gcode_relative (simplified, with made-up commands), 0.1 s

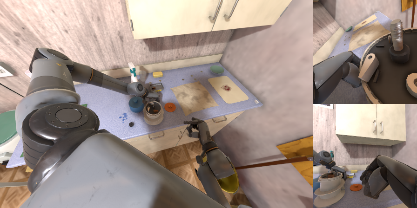R 404 18 139, 26 79 -55, 82 12 56, 0, tips 24 44 80, 23 47 124, 6 44 75, -13 40 67. L 504 276 19, -5 -9 -99, -90 44 0, 5, tips 17 -36 123, 25 -59 125, 6 -56 124, -13 -40 65. Base. Head 30 54. Camera 114 37 646, 51 29 -81, 50 -87 0

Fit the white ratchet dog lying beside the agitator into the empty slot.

T2 G91 G1 X1.4 Y-0.3 Z9.9 A0.0 B0.0 C0.0 S0.0
T2 M100 (index) 0.0 1.0 -1.1
T2 M100 (ring) 0.0 -0.1 -1.6
